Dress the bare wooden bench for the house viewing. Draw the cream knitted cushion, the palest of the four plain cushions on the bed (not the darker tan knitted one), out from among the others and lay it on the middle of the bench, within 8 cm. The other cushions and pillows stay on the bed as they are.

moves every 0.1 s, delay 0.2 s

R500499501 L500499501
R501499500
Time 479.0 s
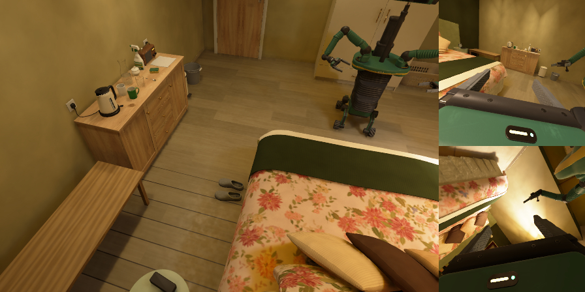C546 R831833873563507422575465557110e829764946 L965823764400507497497505600110e999773829

R502501497501499503500
R503504493502497507500e499494488 L501498501
R504508488503494511500e499489479
R504511483504492515500e500486471
R505513479505490519500e503482465
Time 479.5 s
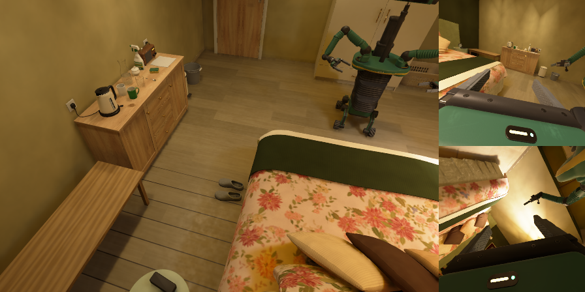C546 R832834871564511424575468558110e829763944 L965823764400507497497505600110e999773829

R506515475505488524500e508478460
R506514473503486528500e513475456
R505512470501483531500e520474454
R503509467500480534500e527474455
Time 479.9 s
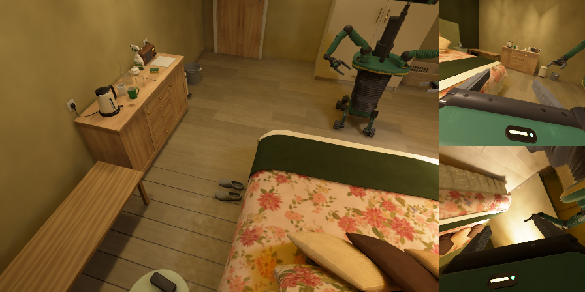C546 R834840862568534435572485568110e830756930 L965823764400507497497505600110e999772829

R503504464498478536500e534474458
R503496461495477537500e539474463
R503489458492476537500e544475469
R505482456490475536500e546478477
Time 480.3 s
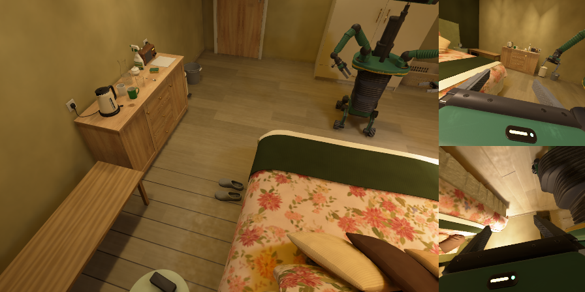C546 R835844850562561451554513583110e841745911 L965823764400507497497505600110e999773829

R508475454489475535500e546481486
R512469454488476532500e544483494
R516465457487478529500e540486500 L500498501
R518463461486480526500e536489505
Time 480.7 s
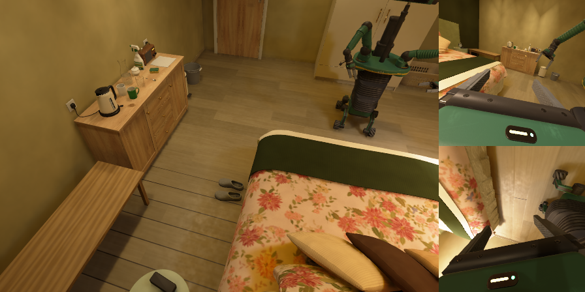C546 R837839831539583460505541591110e860736901 L965823764400507497497505600110e999772829

R519464466487482522500e530491508
R518466472488485518500e523493509
R515471478490488514500e517495509
R512478485492492510500
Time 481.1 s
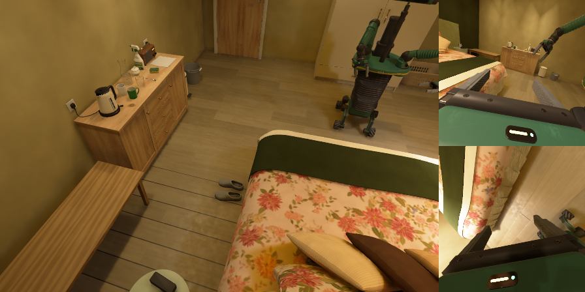C546 R846823811516586451454550573110e875731903 L966823763400507497497505600110e999773829

R508486491495495506500
R503493497
R500497500
hold
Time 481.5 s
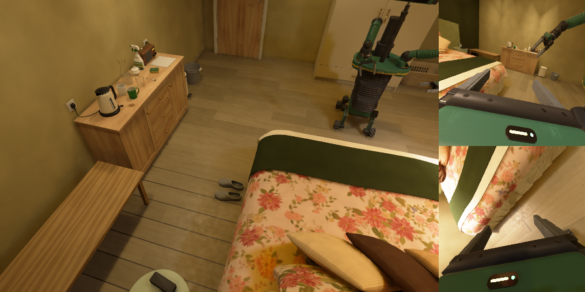C546 R851814804509582444437549561110e881729906 L966823763400507497497505600110e999772829

hold
hold
hold
R499498503
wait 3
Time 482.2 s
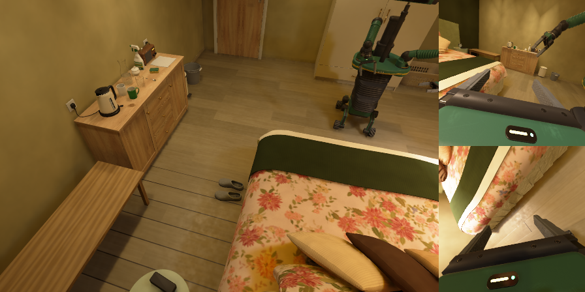C546 R852813804509582443436549560110e881729906 L965823763400507497497505600110e999772829

hold
B501499500
B502496499
B504492498
B507488498
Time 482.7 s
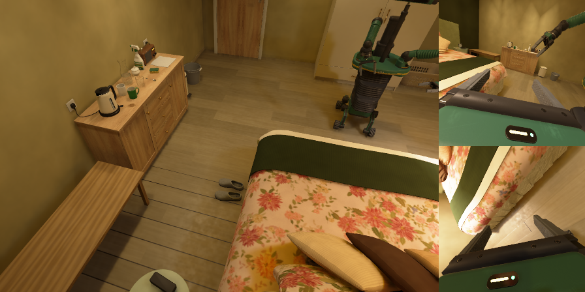C546 R852813804509582443436549560110e881729906 L965823763400507497497505600110e999772829

B509484497
B511480496
B514477496
B516474495
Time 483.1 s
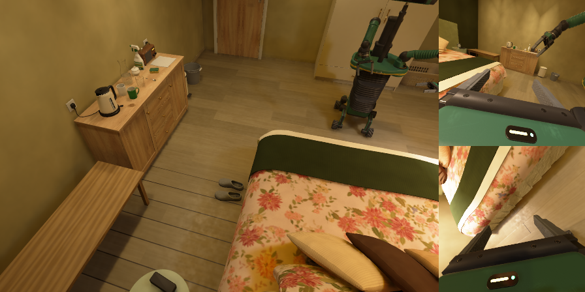C546 R845813803509582443437549560110e875729906 L959823762400507498498505600110e999772827

B517471494
B519467494
B521463493
B522460492
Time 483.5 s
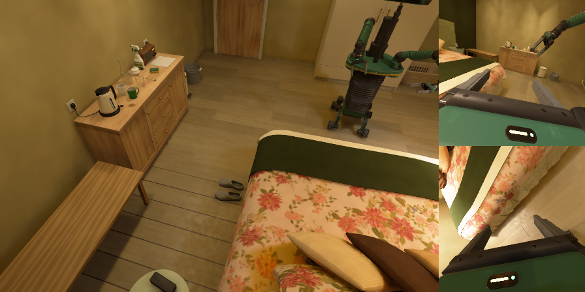C546 R828813802508582443438549561110e862729905 L941823759400507499500505600110e999772824

B524458492
B526455492
B527452491
B528450490
